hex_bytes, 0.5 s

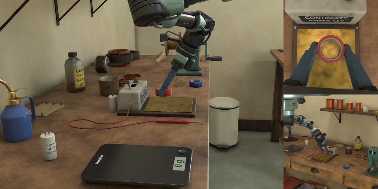R 59 311 1093, -48 87 13, 27 0 96, 51. Camera 371, -1 28 96, 100 4 0

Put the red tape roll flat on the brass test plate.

6867BC8B88008008007D3
